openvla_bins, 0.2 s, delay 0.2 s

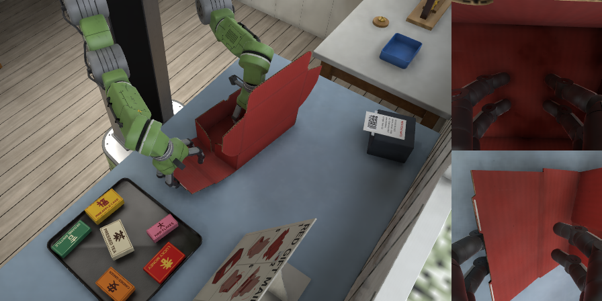R -110 47 1135, 29 32 90, 66 -75 6, 64, tips 18 -41 146, 18 39 146, -18 39 146, -18 -39 146. L 77 -88 1266, -1 60 80, 72 -55 42, 39, tips 18 28 146, 18 -27 146, -18 -27 146, -18 28 146. Base. Camera 976, 1 -60 -80

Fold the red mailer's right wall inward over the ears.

138 105 112 128 128 128 136 128 128 128 128 128 128 128 128 128 128 128 128 128 129 128 128 128 128 80 128 128 128 128 128 128 128 128 128 128 128 128 128 128 128
